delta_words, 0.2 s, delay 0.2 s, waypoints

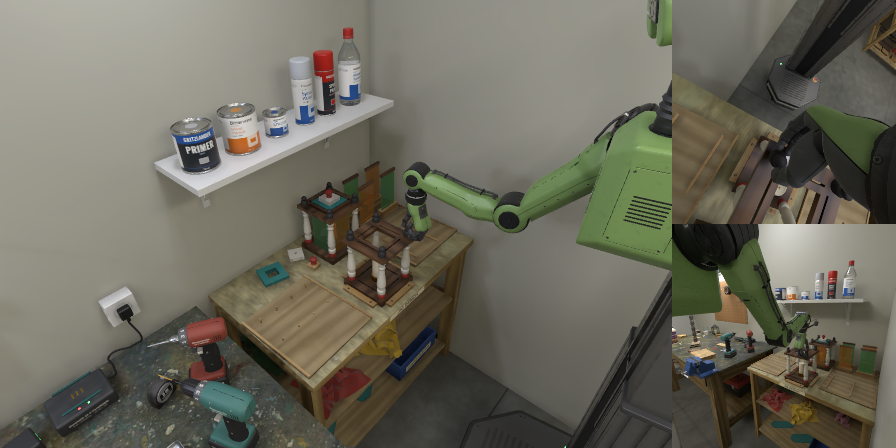R 203 830 1103, -38 82 42, 53 57 -63, 27, tips 15 23 124, 24 65 125, 6 65 126, -10 41 66. Base. Camera 1067, -3 58 81, 100 5 0

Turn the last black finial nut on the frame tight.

R away 1 tipaway 0 close 18t501511498i499494499m500495498r500500497 B500500500
